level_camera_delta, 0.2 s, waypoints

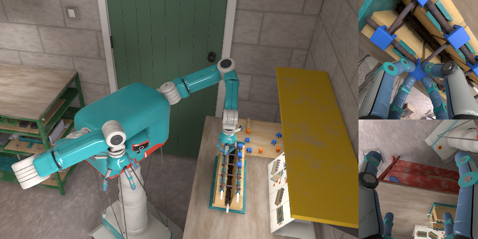R -205 919 810, 0 100 1, 68 -1 73, 126, tips 0 -73 123, 72 0 123, 0 72 123, -72 0 123. L 249 1130 1172, 1 100 0, 99 -1 -17, 16, tips 0 15 122, 15 0 123, 0 -15 123, -15 0 123. Base. Camera 1287, 1 62 78, 100 -1 0

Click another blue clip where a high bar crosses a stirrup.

R500500500r500500500 L502475497502494500485t500488493i480500489m500518489r521500488 B500500500
